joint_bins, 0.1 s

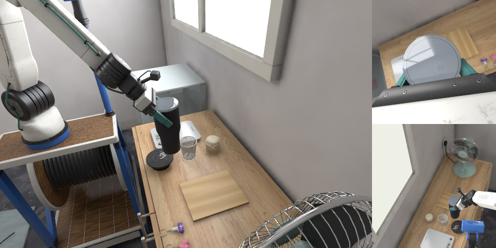R joints -52 8 126 60 19 -80, 530 455 254, 12 62 -78, 98 -18 0, 88. Camera 1160 341 639, -80 23 -56, 31 95 -6

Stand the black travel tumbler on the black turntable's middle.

127 125 138 148 125 108 180
